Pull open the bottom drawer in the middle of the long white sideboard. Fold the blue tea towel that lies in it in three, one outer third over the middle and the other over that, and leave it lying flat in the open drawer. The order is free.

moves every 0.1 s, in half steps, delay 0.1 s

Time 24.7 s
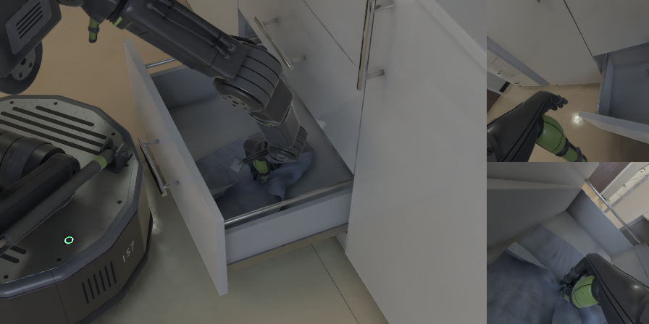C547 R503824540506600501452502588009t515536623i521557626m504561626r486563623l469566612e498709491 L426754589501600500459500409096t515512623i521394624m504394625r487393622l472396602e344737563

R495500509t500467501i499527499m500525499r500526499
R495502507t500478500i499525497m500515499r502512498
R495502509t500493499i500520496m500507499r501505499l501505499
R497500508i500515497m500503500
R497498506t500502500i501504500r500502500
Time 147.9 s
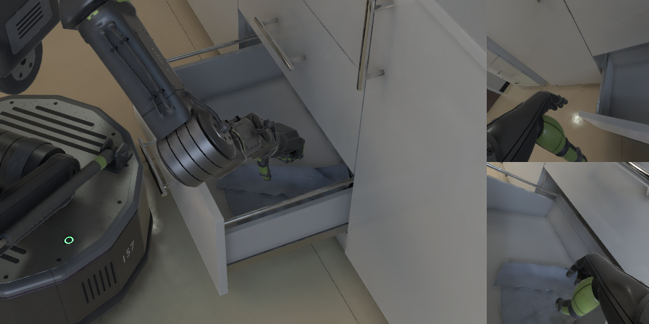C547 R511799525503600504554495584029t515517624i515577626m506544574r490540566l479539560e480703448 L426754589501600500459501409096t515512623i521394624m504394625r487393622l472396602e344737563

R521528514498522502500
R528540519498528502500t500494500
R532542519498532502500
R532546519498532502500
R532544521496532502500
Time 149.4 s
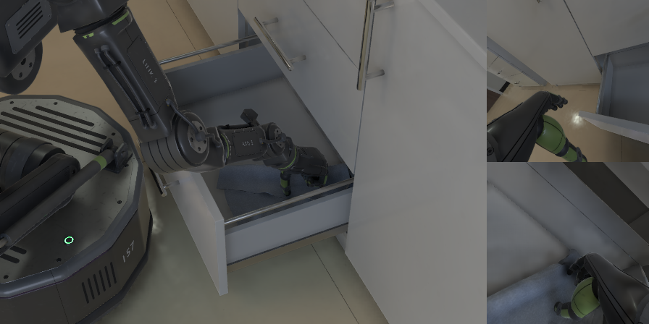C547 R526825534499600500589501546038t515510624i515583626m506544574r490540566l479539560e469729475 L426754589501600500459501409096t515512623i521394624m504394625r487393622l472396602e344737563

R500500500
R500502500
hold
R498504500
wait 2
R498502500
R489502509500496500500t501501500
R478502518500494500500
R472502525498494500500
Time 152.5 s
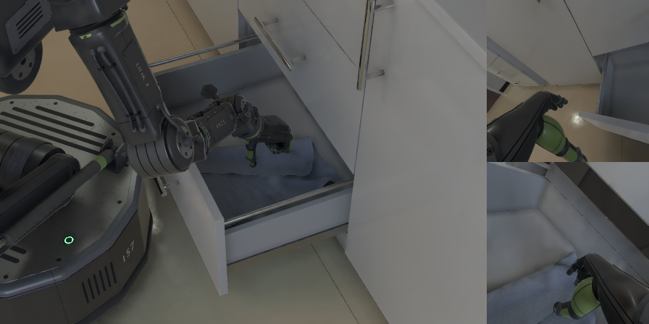C547 R507814548500600500577500563038t516510625i515583625m506544574r490540566l479539560e464730472 L426754589501600500459500409096t515512623i521394624m504394625r487393622l472396602e344737563

R515448432506484495500
R518450420507482493500
R516452422507480493500
R514460434506484495500
R511470453504488496500
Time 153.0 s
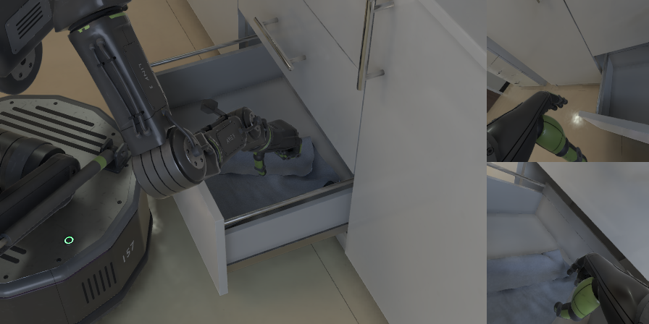C547 R512802529505600506566492574039t515510624i515583625m506544574r490540566l479539560e470715451 L426754589501600500459501409096t515512623i521394624m504394625r487393622l472396602e344737563

R506484475
R501494492500498500500
hold
hold
hold
R507516513498492500500t500505500i499495500
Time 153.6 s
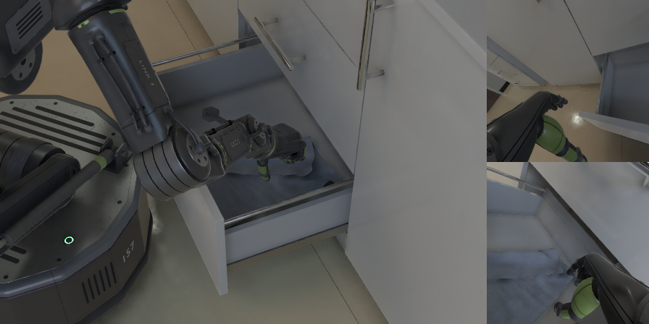C547 R512801527505600507565491576039t515510624i515583625m506544574r490540566l479539560e471712448 L426754589501600500460500409096t515512623i521394624m504394625r487393622l472396602e344737563

R515536525496482502500i500495500
R523550534494474503500i500496500
R526556536492472503500t501506500i501494500r500500499
R526554536492472503500t500501500i500499500r500499500
R523548532494474503500t500505500i500494499m500500499r500500499l500500499
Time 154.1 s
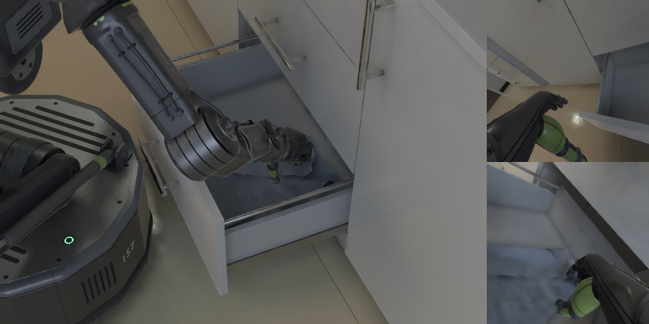C547 R517813534502600503549496587029t515516624i515577626m506544574r490540566l479539560e487712465 L426754589501600500460501409096t515512623i521394624m504394625r487393622l472396602e344737563

R521542526494478503500t500498500i500502500m500499500r500500501l500499500
R516536519496484502500r500501500
R511532511496490500500m500500501
R503528506498494500500t500499500
R496520502
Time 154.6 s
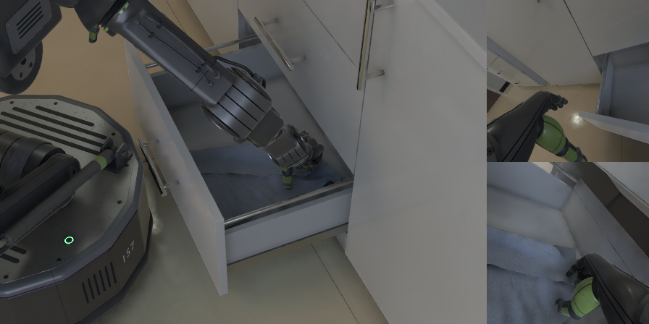C547 R522824539500600500535500594031t515515624i515578625m506543574r490541566l479539560e493713482 L426754589501600500459501409096t515512623i521394624m504394625r487393622l472396602e344737563

Rr500499500
hold
Ri499501500
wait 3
Ri500501500
R498502500t500488501i500514500
R500504502t500481500i500520499
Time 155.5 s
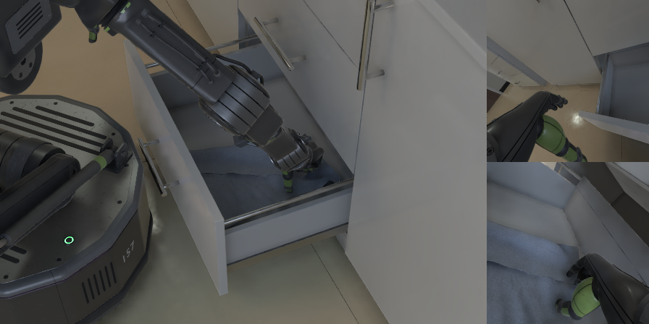C547 R522825540500600500535500594038t515511625i515585626m506544575r490540566l479539560e493714483 L426754589501600500460501409096t515512623i521394624m504394625r487393622l472396602e344737563

R498504504t501480499i501521498
R498504504500500500500t501484498i501509499
R501502506i500499500
R500502504t500498500i500494501
R498502504t500509502i500490502m500500499r500501499l500501499
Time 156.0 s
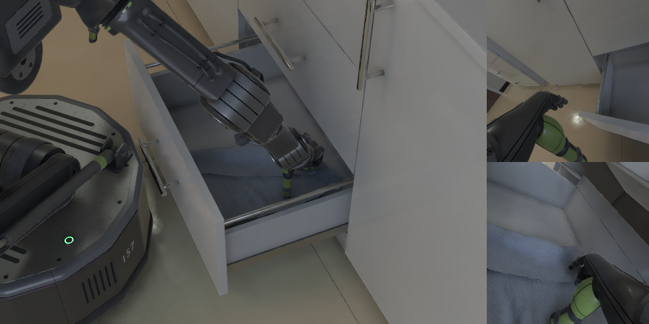C547 R522825541500600500535500594062t515493623i515596625m506544575r490540566l479539560e493714485 L426754589501600500459500409096t515512623i521394624m504394625r487393622l472396602e344737563

R500502504t500517502i500486502m500500497r500500497l501501498
R501504506t500519502i500485502l501500497
R500504504t501517501i501487501m500500497r500500497l501500497
R498506504t501511500i501492500m500500497r500500497
R498504504t501505500i501498500m500500497r500500497l500500498
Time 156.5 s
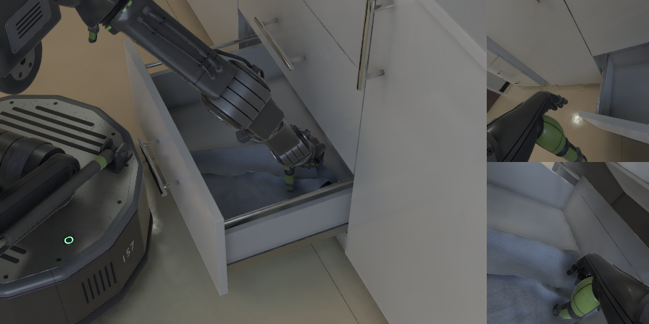C547 R523825543500600500535500594039t515509625i515582627m506544571r490540562l479539556e493714486 L426754589501600500459501409096t515512623i521394624m504394625r487393622l472396602e344737563

Rt500502499i500500499m500500497r500500497l500500498
Rt500502499i500500499m500500497l500500498
Rt500503499i500499499r499501499l500501499
Rt500504500r499502500l500501500
R498502500i500498500m500500502r500501501l500501501
Rm500500503r500500502l500500502
Rt500502500m500500503r500500503l500499503
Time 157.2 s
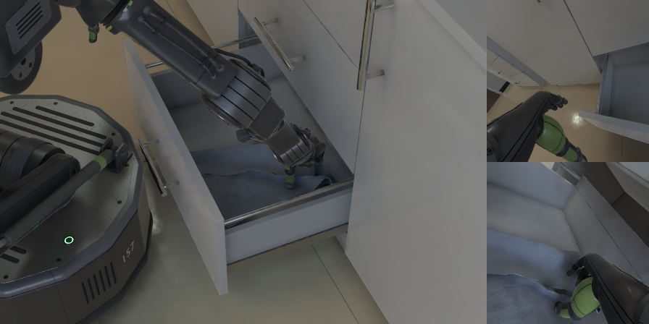C547 R523825543500600500535500594036t515511624i515580625m506544568r490541561l478540555e493714487 L426754589501600500460501409096t515512623i521394624m504394625r487393622l472396602e344737563

R498500500t500503500i500498500m500500503r500500503
R494486499t501508499i501494499
R490466501500500498500t501513499i501488499m500500499r500500498l501501499
R490462523501494490500t500501500i500501500m500500503r500499502l501500502
R491474551502486482500t499496501r500500502l500500502
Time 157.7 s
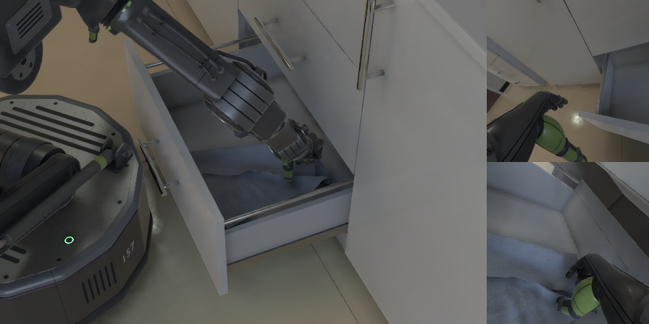C547 R522820545503600500533499594022t516521624i516572625m506544571r490541562l479540557e494712482 L426754589501600500459500409096t515512623i521394624m504394625r487393622l472396602e344737563

R492488561500482482500r500499503l500499503
R496494539499490488500t500497500r500500502
Ri500501500
hold
hold
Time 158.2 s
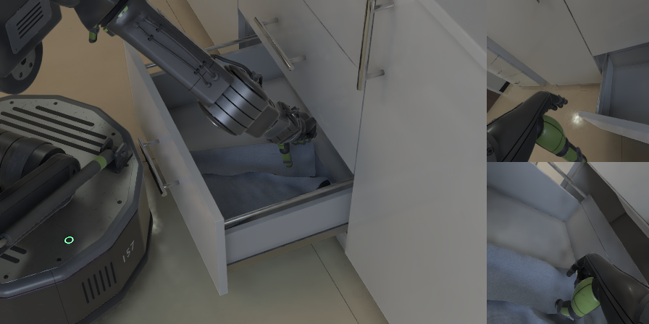C547 R521818553512599501526496597032t515515624i515579625m506544574r490540566l479539560e492714484 L426754589501600500459500409096t515512623i521394624m504394625r487393622l472396602e344737563

R498496524499494492500
R497496547501486486500
R497502553500486484500
R498512542501488486500
R499522526
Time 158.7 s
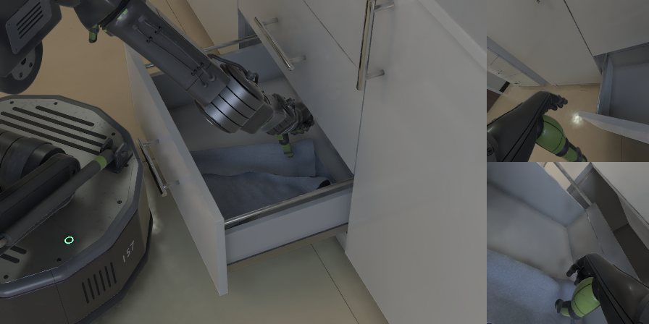C547 R521820562522598503516494598032t515515624i515579625m506544574r490540566l479539560e489719490 L426754589501600500460500409096t515512623i521394624m504394625r487393622l472396602e344737563

R501526510
R500518502500500498500
R498506500
hold
hold
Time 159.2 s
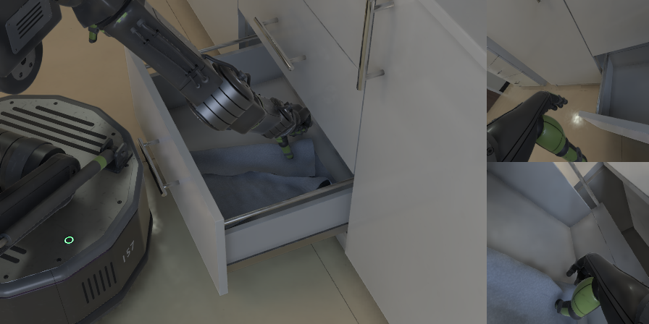C547 R521824563523597503515493599032t515515624i515579625m506544574r490540566l479539560e486722494 L426754589501600500459500409096t515512623i521394624m504394625r487393622l472396602e344737563

hold
R497480494500504502500t500503500i500497500
R497464488502510502500t501513499i501488499m500500498r500500498l500501498
R504470483502520504500t500505500i500496500m500500501r499500500l501500500
R510488479505530506500t501514498i501487498m500500498r500500498l500500498
R516496476505536508500t499496500i499504500m500500501r500500501l500500501
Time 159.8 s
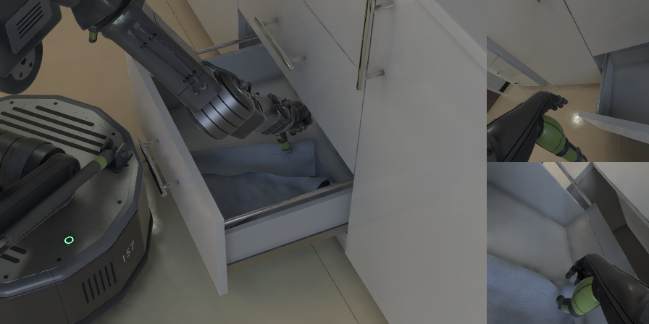C547 R521818561521598502526492596020t516522624i516572625m506543573r490540565l479539559e485722486 L426754589501600500459500409096t515512623i521394624m504394625r487393622l472396602e344737563

R516500474505536508500m500500501l500500501
R518498478505536506500t499492501
R516500476505536506500i500503501
R518498476505536506500
R518500474503536506500
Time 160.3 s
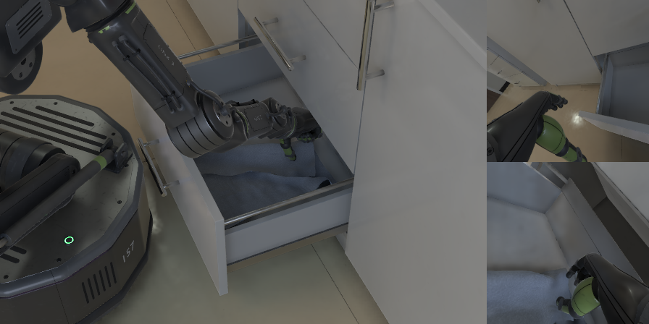C547 R525819554516599500557491582026t515519624i515575625m506543574r490540566l479539560e476727481 L426754589501600500459500409096t515512623i521394624m504394625r487393622l472396602e344737563

R518498476505536506500
R516500476505536506500
R516498476505536506500
R516500476505536508500
R518500476505536508500
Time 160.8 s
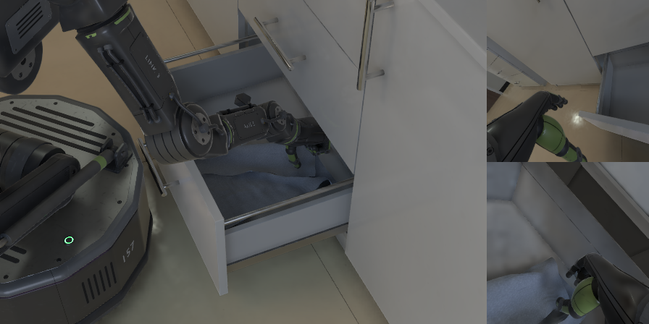C547 R530819547509600501583492555026t515518624i515575626m506543574r490540566l479539560e468731482 L426754589501600500459500409096t515512623i521394624m504394625r487393622l472396602e344737563

R518498476503536506500
R514498479503532506500
R510498483502526504500
R507498489502516502500
hold
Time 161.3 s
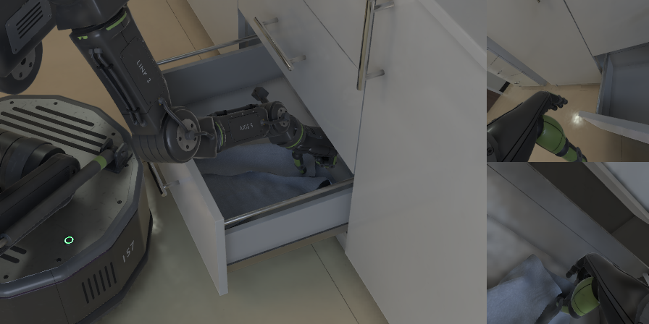C547 R533819542505600502595495532026t515518624i515575626m506543574r490540566l479539560e464734484 L426754589501600500459500409096t515512623i521394624m504394625r487393622l472396602e344737563

hold
hold
hold
R495500511498510502500t501504499i500496499
R492500519497522506500t501512498i501488498m500500498r500500498l500500498
R492506521497526506500t500505499i500495499m500500499r499500500l501500500
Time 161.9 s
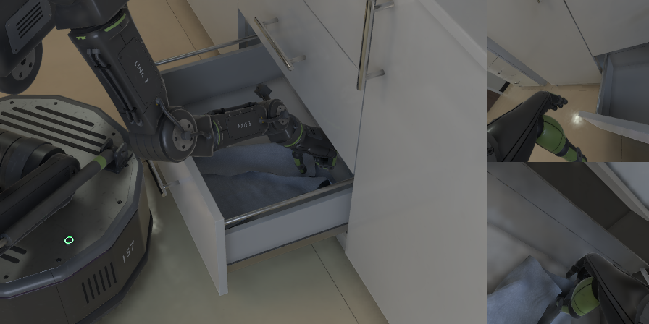C547 R532819544503600501597497524020t515522624i516571625m506543574r490540566l479539559e462735488 L426754589501600500460500409096t515512623i521394624m504394625r487393622l472396602e344737563

R494516517497522506500t501512498i501489498m500500498r500500498l500500498
R495524511498514504500t500496501i499504501m500500501r500500501l500500501
R498524504
R498516502t499493502
R500504502
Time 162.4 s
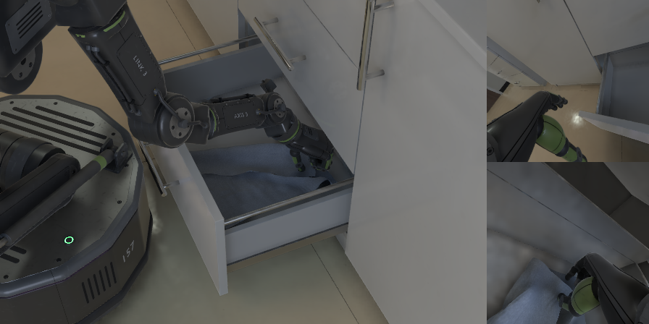C547 R531824546499600500599501513019t515523624i515571625m506543574r490540566l478539559e461736497 L426754589501600500459500409096t515512623i521394624m504394625r487393622l472396602e344737563

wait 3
R498498498t500507500i500495500
R494500499
R492500499i500495500
R492498501t500505500i500495500
R494498501t500505500i500495500
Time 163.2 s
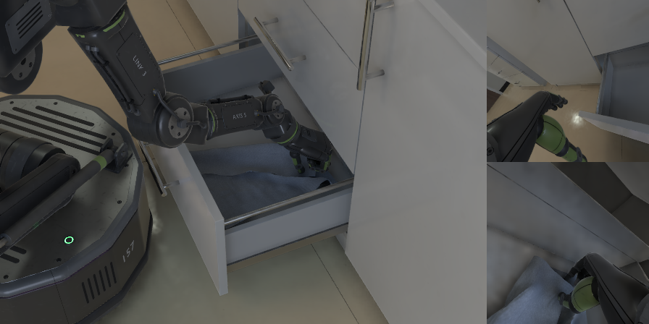C547 R530825546500600500599500513010t515529625i515566625m506543574r490540566l478539560e460736496 L426754589501600500459500409096t515512623i521394624m504394625r487393622l472396602e344737563

R494498499i500495500
R494498499t500505500i500495500
R492500499t500505500i501495500
R492500501t500505500i501495500
R494498501t500505500i501494500
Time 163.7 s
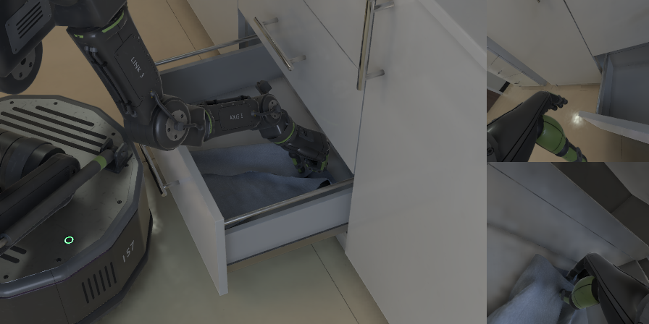C547 R528825545500600500599500513000t515536625i516559626m506543574r490540566l478539560e459737495 L426754589501600500459500409096t515512623i521394624m504394625r487393622l472396602e344737563

R496498500t500505500i500495500
Rt500505500i501494500
R498498500t500506499i501494499
Rt500507499i501493498
Ri501493498
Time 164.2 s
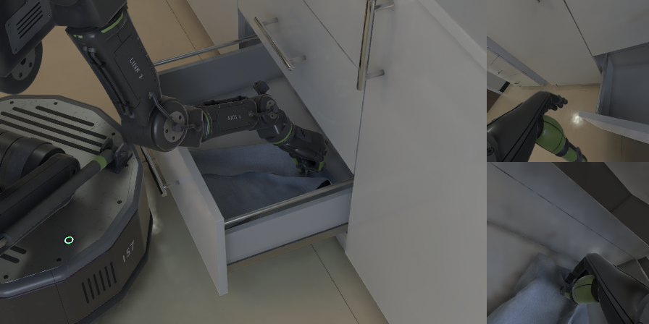C547 R527825546500600500599500513000t515540625i517554626m506543574r490540566l478539560e458737495 L426754589501600500459500409096t515512623i521394624m504394625r487393622l472396602e344737563

Rt500509497i501491497
Rt501516494i503483494m500500497r500500497l501500497
Rt502522491i504477491
Rm500500497r500500497
Rm500500497r500500497l501501497
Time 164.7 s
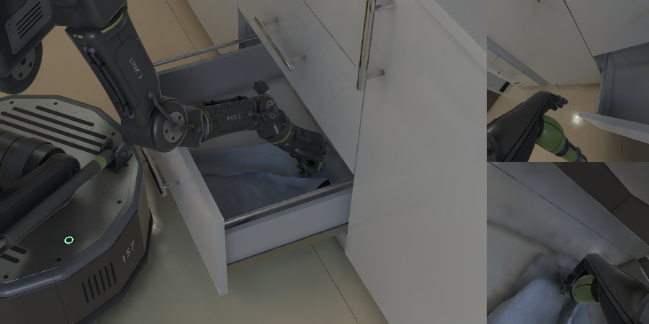C547 R527825546500600500599500513000t515540625i517552626m506543571r490540563l479539557e458737495 L426754589501600500459500409096t515512623i521394624m504394625r487393622l472396602e344737563

R500496500m500500497
R498482498500500496500m500500497r500500497e498500482
R494464497501500492500m500500497r500500497l500500498
R485450493501500488500m500500497l500500498
R479444488499498486500m500500497r500501497l500500498
